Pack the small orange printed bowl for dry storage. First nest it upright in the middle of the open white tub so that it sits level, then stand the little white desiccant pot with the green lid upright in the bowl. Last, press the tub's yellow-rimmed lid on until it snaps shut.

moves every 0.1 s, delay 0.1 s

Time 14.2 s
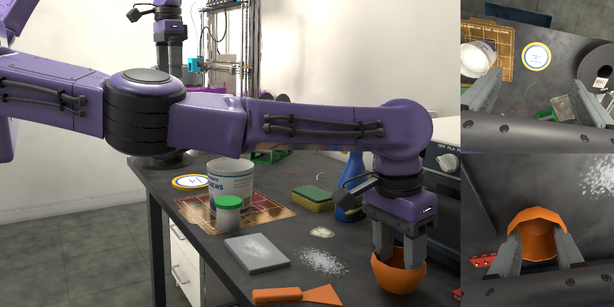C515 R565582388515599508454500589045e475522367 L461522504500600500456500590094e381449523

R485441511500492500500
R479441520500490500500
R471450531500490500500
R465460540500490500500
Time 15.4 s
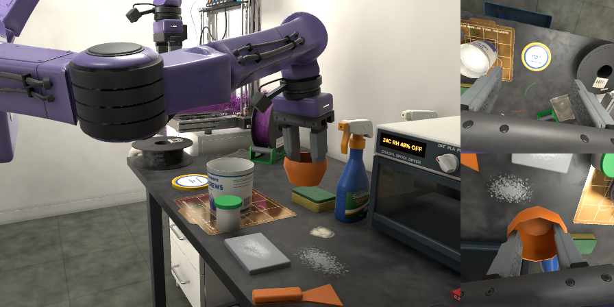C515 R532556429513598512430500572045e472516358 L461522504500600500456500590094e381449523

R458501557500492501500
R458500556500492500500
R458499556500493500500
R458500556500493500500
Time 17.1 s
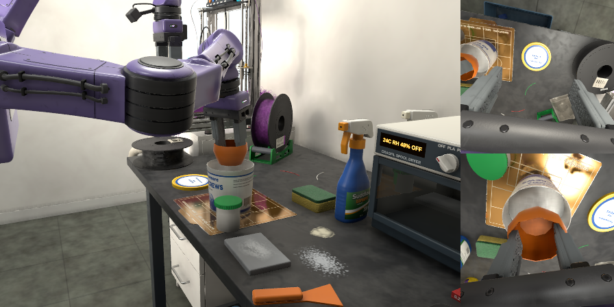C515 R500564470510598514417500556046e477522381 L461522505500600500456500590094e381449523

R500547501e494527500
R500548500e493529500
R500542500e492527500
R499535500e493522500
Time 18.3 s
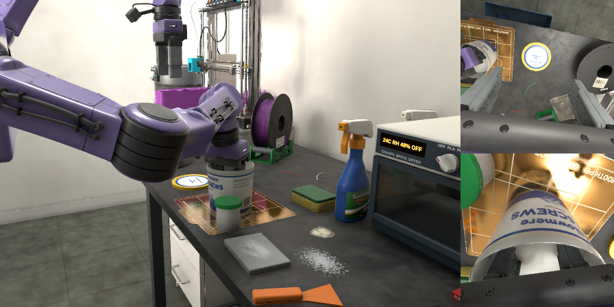C515 R500587471510598514417500556046e473535382 L461522504500600500456500590094e381449523

R500502500500500500490
R500502500500500500494
hold
hold
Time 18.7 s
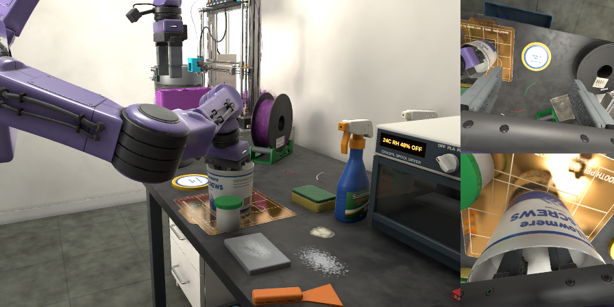C515 R500588471510598514417500556029e473535382 L461522505500600500456500590094e381449523

hold
R500493500
R500482500
R500467500499499501500
R499453499498497501500
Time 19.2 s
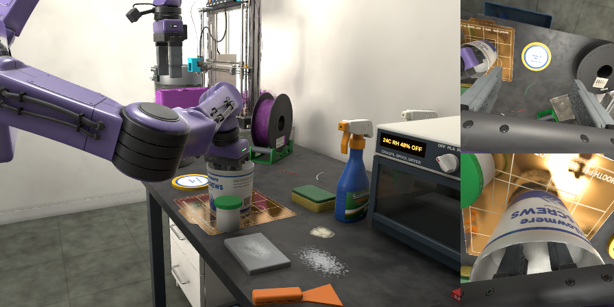C515 R500585471510598514417500556029e474533382 L461522505500600500456500590094e381449523

R499446497497496502500
R499445494496495502500
R499456483495495503540
R499471466495495503540
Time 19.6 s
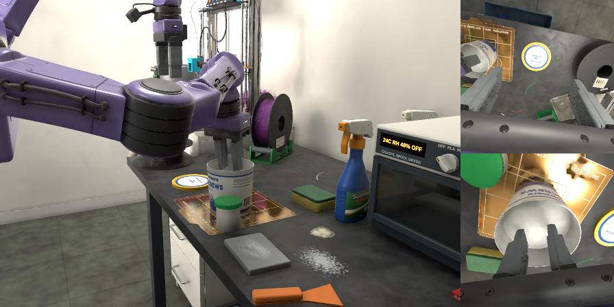C515 R500568469508599511414501552030e477523382 L461522505500600500456500590094e381449523

R498486450495494503530
R498495439495494503500
R498505441495494503500
R498517453495495503500
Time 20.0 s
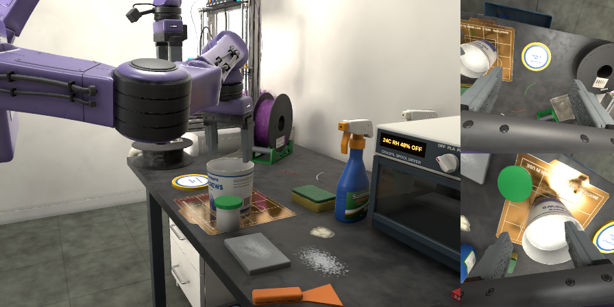C515 R500562453504600506411501546074e475519368 L461522504500600500456500590094e381449523

R498528470495495503500
R498534485495496503500
R499528494
R500518498
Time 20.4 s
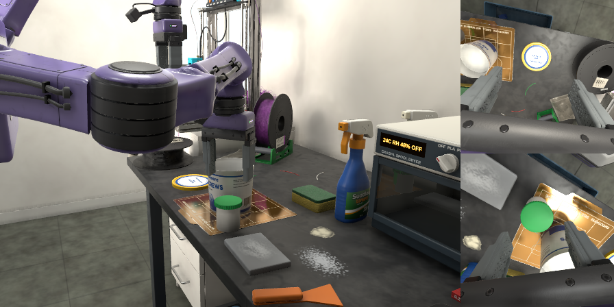C515 R499571443501600501409500541074e474521363 L461522504500600500456500590094e381449523

R500507499499499500500
hold
hold
hold
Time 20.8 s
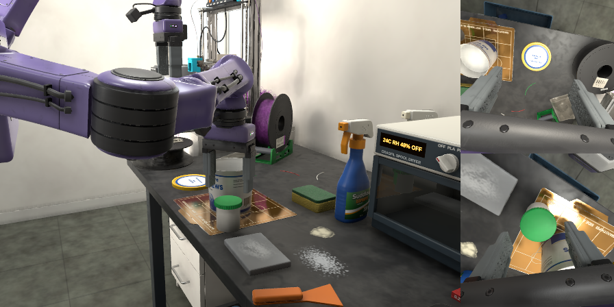C515 R499574443500600500408500540074e474522363 L461522504500600500456500590094e381449523

R500508501
R499515501
R499522500
R499523500
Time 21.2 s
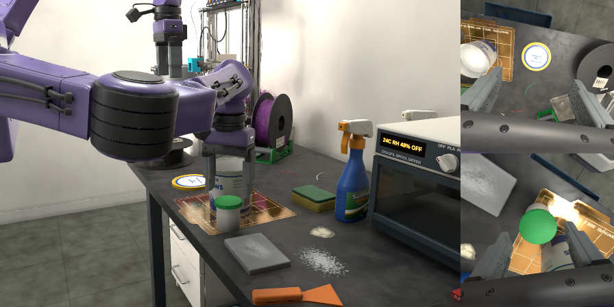C515 R499578443500600500408500540074e473524363 L461522504500600500456500590094e381449523

R499520500
R499515500
R500509500
hold
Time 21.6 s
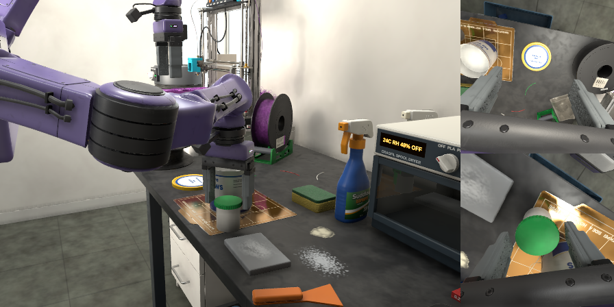C515 R499584443500600500408500540074e473526363 L461522504500600500456500590094e381449523

hold
hold
R500500500500500500480
hold
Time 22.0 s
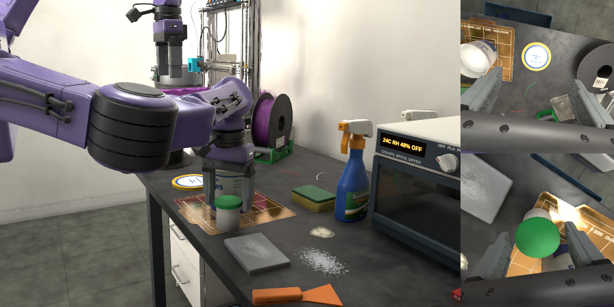C515 R499584443500600500408500540059e473526363 L461522505500600500456500590094e381449523

hold
hold
hold
R500499500500500500497
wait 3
R499490500500499500500
R499478500500497500500
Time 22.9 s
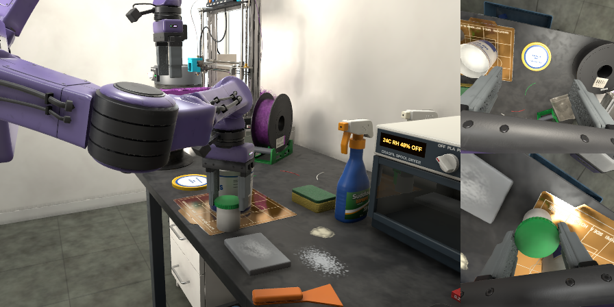C515 R499584443500600500408500540057e473526363 L461522505500600500456500590094e381449523

R500461500500493500500
R500449500500488500500
R500440500500485500500
R499438501500483500500
